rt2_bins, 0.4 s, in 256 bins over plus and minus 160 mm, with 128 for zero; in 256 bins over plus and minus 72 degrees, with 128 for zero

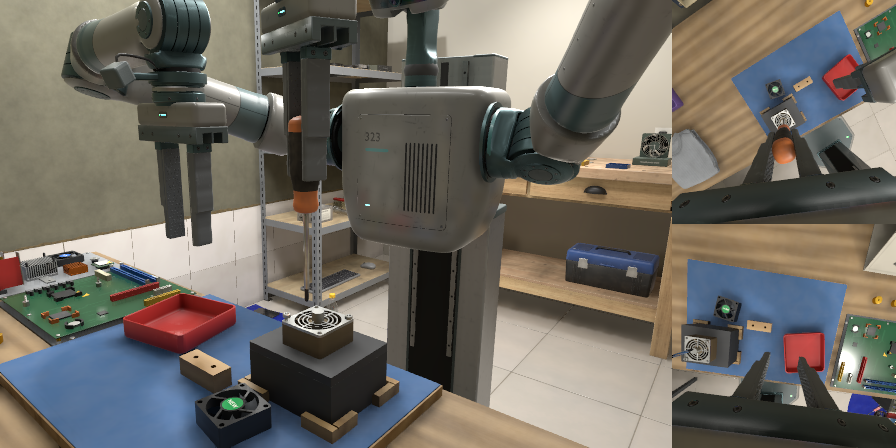R 530 -110 184, 0 0 -100, -10 -99 0, 50. L 529 88 282, 0 0 -100, -47 -88 0, 29. Base. Camera 941 402 340, -81 -54 -23, -56 83 0

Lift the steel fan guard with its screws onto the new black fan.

0 128 128 128 128 128 128 155 122 136 129 127 128 45 255 128 128 128
